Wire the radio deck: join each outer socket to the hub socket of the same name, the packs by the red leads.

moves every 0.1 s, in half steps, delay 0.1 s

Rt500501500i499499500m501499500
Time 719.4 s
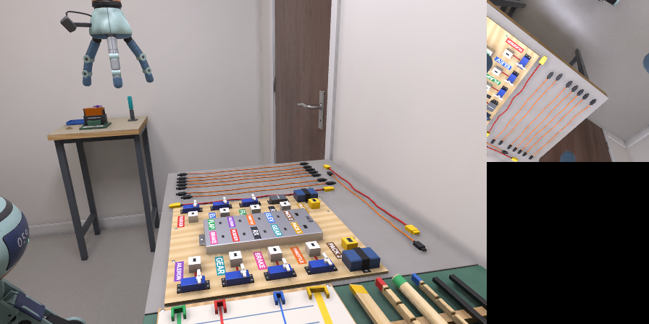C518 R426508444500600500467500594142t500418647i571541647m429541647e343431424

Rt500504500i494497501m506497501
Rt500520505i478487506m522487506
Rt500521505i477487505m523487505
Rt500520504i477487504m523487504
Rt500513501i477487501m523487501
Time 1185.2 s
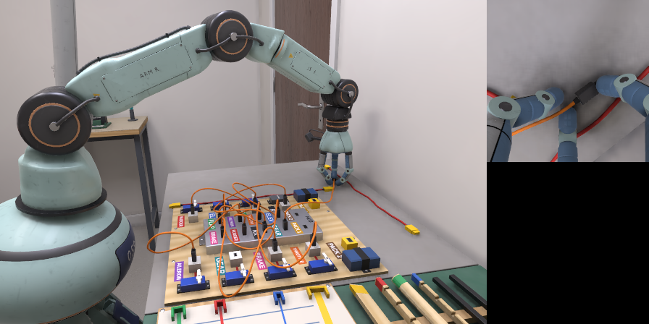C518 R562586472500600501596500527027t500487647i533519647m488507647e489489440

Ri498498500
Rt500505499m506497500
Rt500506500i498498500m510495499
hold
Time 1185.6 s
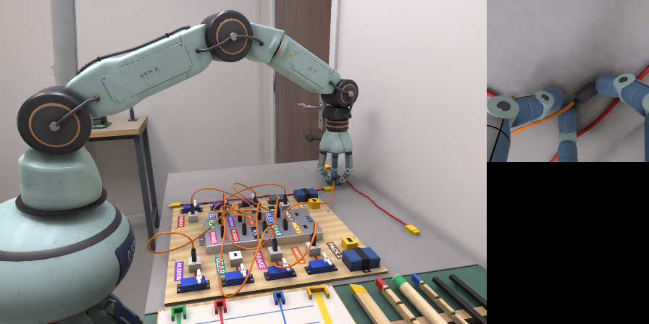C518 R562586472500600501596500527024t500488646i533518647m490505647e489489440

Ri498499500m511495498
Ri499500500m508497498
Ri499501500m505498498
Rm500500497
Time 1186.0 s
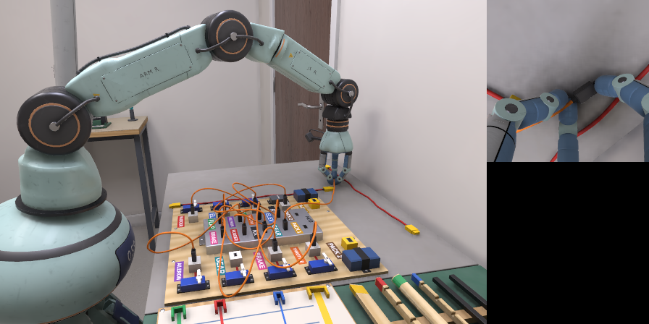C518 R562586472500600501596500527017t500491647i532518647m497502647e489489440

Ri500502500m492504500
Rm491505500
Rt500501500m496501500
Rt500501500i501501500m500499500
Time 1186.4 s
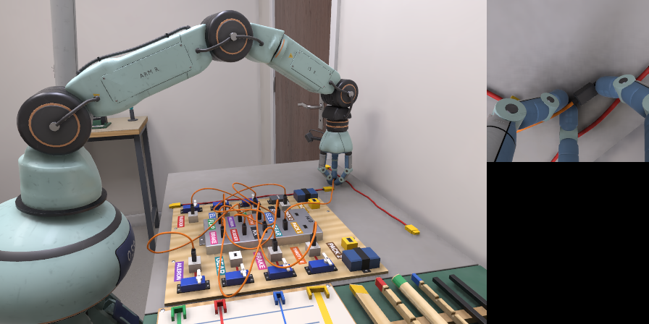C518 R562586472500600501596500527022t500492647i532519647m491506646e489489440

Rt500501500i502500500m502498500
hold
R500500500t500501500i502499500m502499500
R501488498508504497500i501498500m502498500
R499476497519508490500i500499500m503498500
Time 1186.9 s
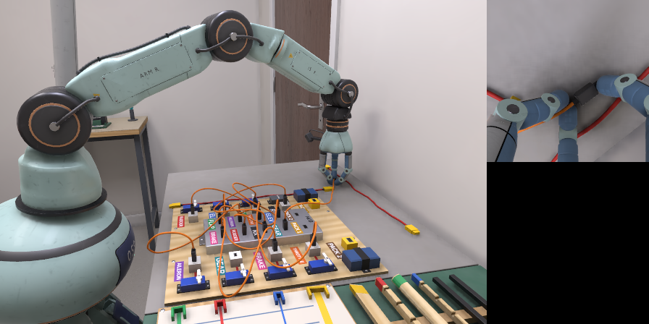C518 R562586472500600501596500527021t500492647i534519646m492505647e489489440

R497470492539512483500t500500499i499500500m501499500
R494470489553518480500
R495472485553518480500
R498478488545514486500i499500500
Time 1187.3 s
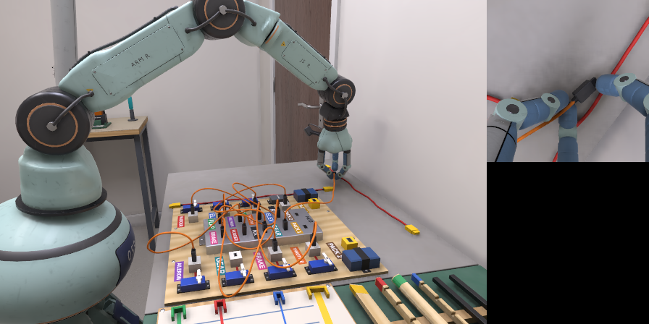C518 R562580472511596526597485516020t500492646i534519647m493504647e485476432

R500488494525508493500m500500499
hold
hold
R500500500502500501500
